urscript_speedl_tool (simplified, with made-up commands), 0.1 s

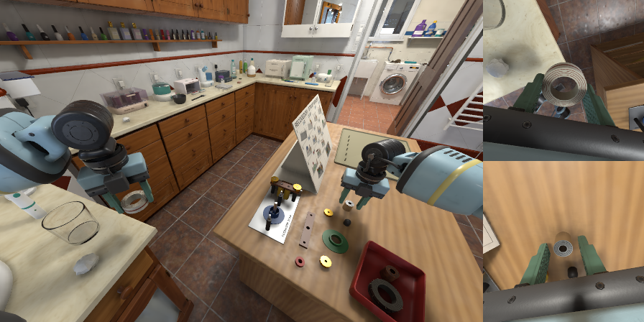R 380 455 360, -1 100 0, 87 1 -49, 43. L -268 327 261, 1 100 0, 86 -1 51, 56. Base. Head 9 37. Camera 489, 0 60 80, 100 0 0

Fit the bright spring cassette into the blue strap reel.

right: speedl(in_tool([0.000, 0.000, 0.000, 0.00, 0.00, 0.00]), a=5)
right: rq_move(209)
left: speedl(in_tool([0.000, 0.000, 0.000, 0.00, 0.00, 0.00]), a=5)
left: rq_move(143)
set_base([0.000, 0.000, 0.00])
set_head([0.00, 0.00])
